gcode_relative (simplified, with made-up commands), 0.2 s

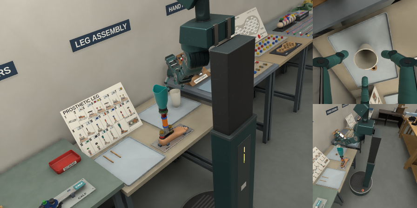R 577 -336 169, 0 0 -100, -63 78 0, 92, tips 0 -55 152, 47 27 152, -47 27 152. Base. Camera -745 984 1119, 66 -56 -50, -70 -70 -14

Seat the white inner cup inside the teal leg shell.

G91 G1 X-0.7 Y1.9 Z-4.8 A0.0 B0.0 C0.0 S92.9
